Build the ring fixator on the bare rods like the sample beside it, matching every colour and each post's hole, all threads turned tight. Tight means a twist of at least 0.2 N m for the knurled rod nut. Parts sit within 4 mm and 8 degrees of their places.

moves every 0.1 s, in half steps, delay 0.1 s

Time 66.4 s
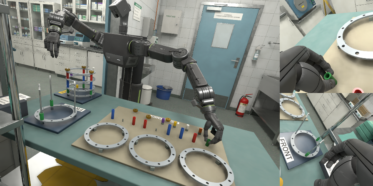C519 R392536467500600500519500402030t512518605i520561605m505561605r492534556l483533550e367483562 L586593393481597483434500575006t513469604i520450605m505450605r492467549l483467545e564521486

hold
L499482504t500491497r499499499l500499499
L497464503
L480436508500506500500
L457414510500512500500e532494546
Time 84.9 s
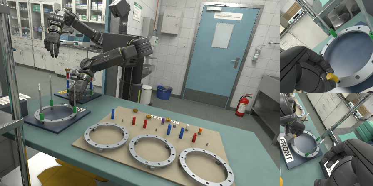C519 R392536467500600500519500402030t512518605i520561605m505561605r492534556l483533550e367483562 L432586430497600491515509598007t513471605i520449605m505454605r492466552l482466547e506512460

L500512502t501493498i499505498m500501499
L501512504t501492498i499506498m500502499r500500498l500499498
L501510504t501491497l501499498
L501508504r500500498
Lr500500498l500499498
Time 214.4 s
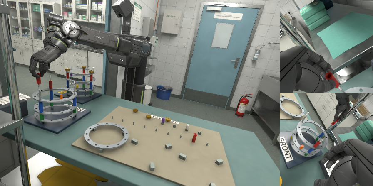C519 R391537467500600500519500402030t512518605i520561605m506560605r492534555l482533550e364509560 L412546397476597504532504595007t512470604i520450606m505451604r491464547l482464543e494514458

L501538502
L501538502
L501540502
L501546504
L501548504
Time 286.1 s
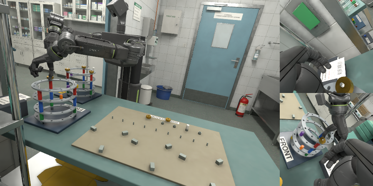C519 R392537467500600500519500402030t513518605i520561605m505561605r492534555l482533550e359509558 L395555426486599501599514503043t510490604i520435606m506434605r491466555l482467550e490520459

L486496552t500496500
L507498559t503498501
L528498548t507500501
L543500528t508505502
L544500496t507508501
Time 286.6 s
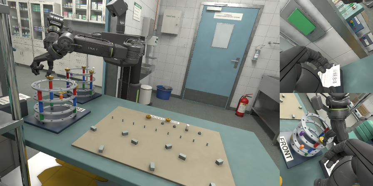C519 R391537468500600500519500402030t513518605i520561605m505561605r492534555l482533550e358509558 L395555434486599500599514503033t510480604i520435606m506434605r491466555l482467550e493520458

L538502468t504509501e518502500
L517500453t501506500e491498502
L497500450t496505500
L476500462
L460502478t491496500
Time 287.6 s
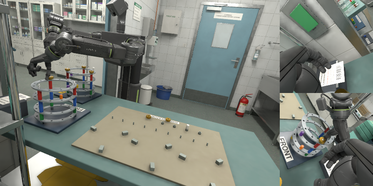C519 R392537467500600500519500402030t513518605i520561605m505561605r492534555l482533550e358509558 L394556429486599500599514503043t500490603i520435606m506434605r491466555l482467550e490520459

L537498535t515497501
L543498502t513505501
L541502473500498498500t508508501
L534502467502500484500t503507501
L530504476502492472500t498507501
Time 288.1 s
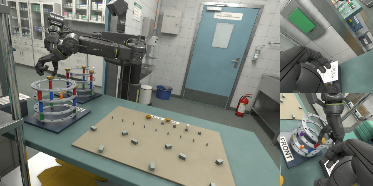C519 R392537468500600500519500402030t513518605i520561605m505561605r492534555l482533550e358509558 L401555432488599500599512503036t521483604i520435606m506434605r491466555l482467550e497520458

L521502488502458472500t494505501e492464498
L513500499502418482500t494502501e504458499
L507496504500388492500t496500500e504454501
L503494505499380498500
L499494504498408501500
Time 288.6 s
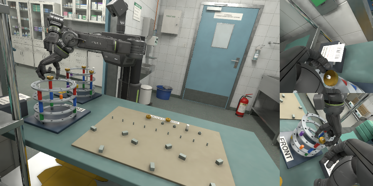C519 R392537468500600500519500402030t513518605i520561605m505561605r492534555l482533550e358510558 L404556430502600500585498552040t513487605i520435606m506434605r491466555l482467550e497513458

L498496501499446504500
hold
hold
hold
hold
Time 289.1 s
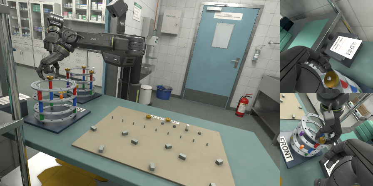C519 R392537467500600500519500402030t513518605i520561605m505561605r492534555l482533550e359510558 L404556430500600500571500570040t513487604i520435606m506434605r491466555l482467550e496511458

hold
L499498504t500494500i500506500m500505500
L501498506t500489500i500512500m500511500
Lt500488500m500511500
Lt500492498i499504499m500503499
Lt501482494i498507497m499505497r500500498l501500498
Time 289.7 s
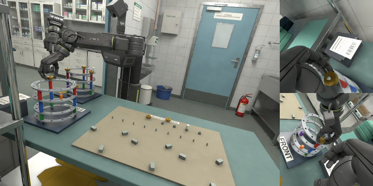C519 R392537467500600500519500402030t513518605i520561605m505561605r492534555l482533550e359510558 L404556430500600500571500570022t513479605i520445606m506444605r491466555l482467550e496511458

Lt503472488i498513495m499511495
Lt503471488i498515495m499512495r500500497
Lt503470487i498517494m500513495l501500498
Lm500514495r500500498
Lt502470487m500513495r500500498l500500498
L500500502r500500498l500500498
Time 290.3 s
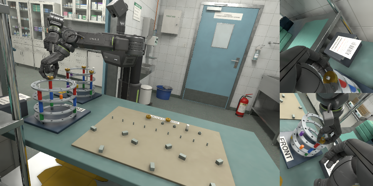C519 R392537467500600500519500402030t513518605i520561605m505561605r492534555l482533550e359510558 L404556430500600500571500570018t514477604i520446605m505446604r492466551l483467546e496511458

L500502502500506500500
L501504502500536500500t502470487i498514495m499512495r500500498l500500498
L501504502500572500500
L502502500500598500500t501472488m500511495r500499498l500499499
L500502500500612500500
L500502500500616502500t501473489l500499499
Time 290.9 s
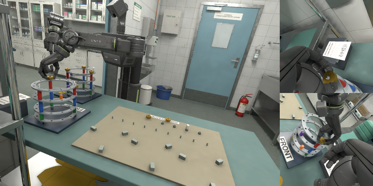C519 R392537468500600500519500402030t513518605i520561605m505561605r492534555l482533550e359510558 L404556430501600501592499540018t514476604i521446605m505445604r492466548l482466544e497514458

L500502502500618502500r500499499l500499499
L500502502501620504500
L499502504501614504500e404504515
L501502504501584504500
hold
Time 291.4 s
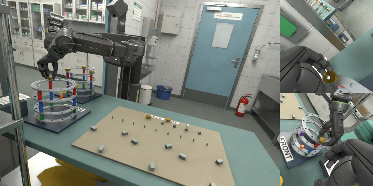C519 R392537468500600500519500402030t513518605i520561605m505561605r492534555l482533550e359510558 L404556430501600500593499463018t514476604i521446605m506446604r492465547l482465543e484518460

L501502504500522502500
L501502504500508500500
hold
hold
hold
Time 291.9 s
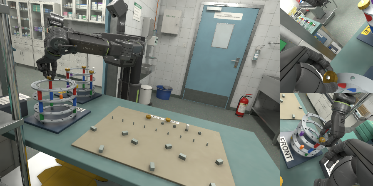C519 R392537468500600500519500402030t513518605i520561605m505561605r492534555l482533550e359510558 L404556430500600500587500450019t515477604i521446605m506446604r492465547l482465543e482517460

Lt499486496i499507498m500506498
Lt500499500i500501500m500501500
Lt500501500i500499500m500499500
Lt500501500i500498500m500498500
Lt500501500i500498500m500498500
Lt500502500i500497500m500497500
Lt499506499i500495500m500494500r500501503l500500502
Lt498505500i499496500m500495501l500501502
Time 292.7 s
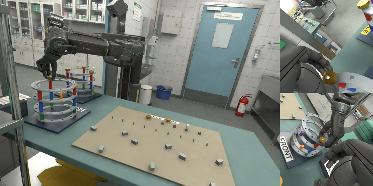C519 R392537467500600500519500402030t513518605i520561605m505561605r492534555l482533550e359510558 L404557430500600500587500450026t515480604i521442605m506442604r492465547l482465543e482518460

Lt498503500i499497500m500498501r500502504l500502505
Lt499500500m500500501r500501505l500501503
L501496502
L501494502r500499503l501500503
Re500502500 L500492502500480500500m500499500e513488497
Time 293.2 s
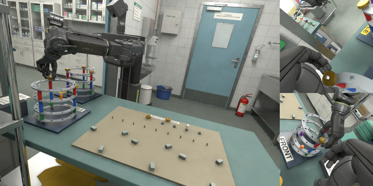C519 R392537467500600500519500402030t513518605i520561605m505561605r492534555l482533550e359510558 L404557430500600500587500450033t513484604i520438605m506438605r492467554l482467547e482518460

L500494502500446500500e548486488
L501496502500414500500
L503498505500394500500
L503498505500386502500e563462494
L501496506500384502500
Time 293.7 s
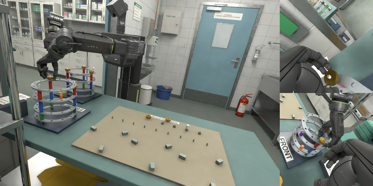C519 R392537467500600500519500402030t513518605i520561605m505561605r492534555l482533550e358510558 L404556430502600500600498494033t513484604i520438605m506438605r492466555l482467550e494513458

L499496506499384504500t500495500i500504500m500505500
L497496505499384504500t500491500e492452506
L498496501499402504500t500496500i500504500m500505500
L498496501499436504500t500497500i500504500m500505500
L500496500t500502500i500504500m500504500
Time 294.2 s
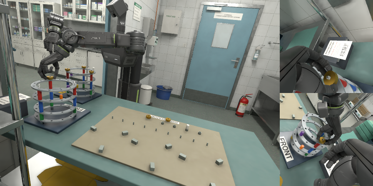C519 R392537468500600500519500402030t513518605i520561605m505561605r492534555l482533550e359510558 L404556430501600500577499564024t513479604i520442605m506443605r492466555l482467550e496504459

Lt500499500i500499500m500501500
L500500502500496500500t501490498i499503499m499503498r500500499l500500499
L500502502t503477493i499509497m499509496r500500497l500500498
L499504504500514500500t504467486i498515495m499514493
L500502502500540500500m500512494l500500498
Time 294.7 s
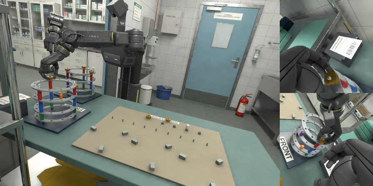C519 R392537467500600500519500402030t513518605i520561605m505561605r492534555l482533550e359510558 L404556430500600500571500570019t512478604i520445605m505447604r492466554l482467549e495504459

L500502502500564500500t504468486i498516495m500513495r500500498l501500498
L498502501500580500500m500512495r500500498
L497502503500586500500i498517494r500500498l500500498
L499502504500588500500t501471487i498516494m499511495r500500498l500500498
L499502506500574502500t499475490i498513496m499508496r499500498
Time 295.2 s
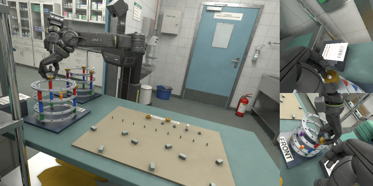C519 R392537467500600500519500402030t513518605i520561605m505561605r492534555l482533550e359510558 L404556429501600500595499532017t515476604i520445605m505449604r492466550l482467546e497510458

L499502506500550502500t498478492i499511496m500506497r499500498l500499498
Lt497480493m500505498r500499498e489506502
hold
Lt496479493i499513497m500506498r500499499l500499499
Lt497475491i499515496m500508497r500499499
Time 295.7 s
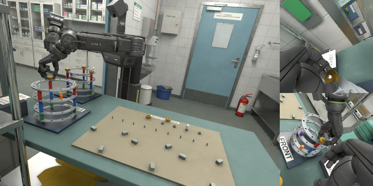C519 R392537467500600500519500402030t513518605i520561605m505561605r492534555l482533550e359510558 L404556429500600500600500506017t516476604i519444605m504449604r492465548l482466543e495511458

Lt497472489i498516495m500509496
L499502506502506500500t496474489r500499500
L499502506502524500500t496476491i499514495m501507497
L499502506500544500500t495478492
L499502506500562500500t495479492i499513496m500506498
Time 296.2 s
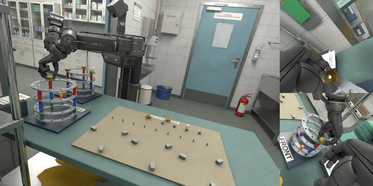C519 R392537467500600500519500402030t513518605i520561605m505561605r492534555l482533550e359510558 L404556429500600500600500500017t515476604i520444605m505449604r492464547l482465543e494513459

L501502506500566500500t495480493i499512497m500506498
L501502506500552500500t495481493i499511497m500505498
hold
Lt494483494
Lt494482493
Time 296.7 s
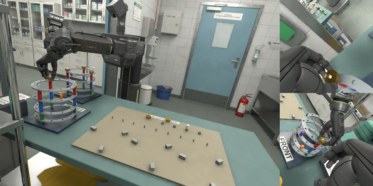C519 R392537467500600500519500402030t513518605i520561605m505561605r492534555l482533550e359510558 L404556429500600500595500468018t514477604i520444605m505449604r492464547l482465543e487516459

Lt494480493i498513496
Lt495478492i498514496m500506498
Lt497489497i499507498m500503499
Lt500501500i501500500m501500500
Li500499500m500499500
Lt499502500i500499500m500498500
Lt499502500i500498500m500497500
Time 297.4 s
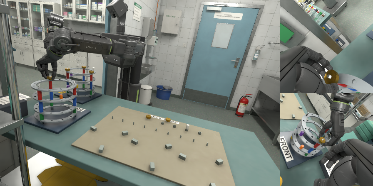C519 R392537467500600500519500402030t513518605i520561605m505561605r492534555l482533550e359510558 L403556429500600500594500467021t515478604i521442606m505448604r492464547l482465543e487516459

Lt500502500i500497500m500497500
Lt499505500i500495500m501491501r500500501l500500502
Lt499504500i499497500m501490501r500502505l500501503
Lm501493501r500501504l500502505
Lm500499500
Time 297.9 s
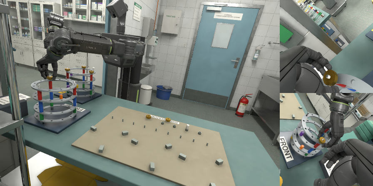C519 R392537468500600500519500402030t513518605i520561605m505561605r492534555l482533550e359510558 L404557430500600500594500466033t513483604i520437606m505437605r492465550l482466545e487516459

L501496502r500500502l500500502
L501494502i500501500l501500501
L501492502500484500500r500500502l501500501
L501494504500456500500l500500501
L501496504500428500500r500500502l500500502e548474495
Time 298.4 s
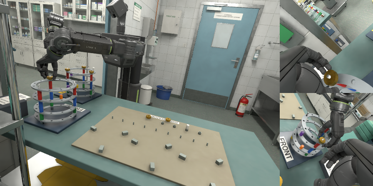C519 R392537467500600500519500402030t513518605i520561605m505561605r492534555l482533550e359510558 L404556430500600500595500470034t513484604i520438606m505438605r492465553l482467549e489515459

L501498504500412500500
L501498504500406502500t500495500i500506500m500505500r500501501
L501498504500404502500
L499496504499418504500i500506500m500505500
L499496504t499496500i500504500m500505500
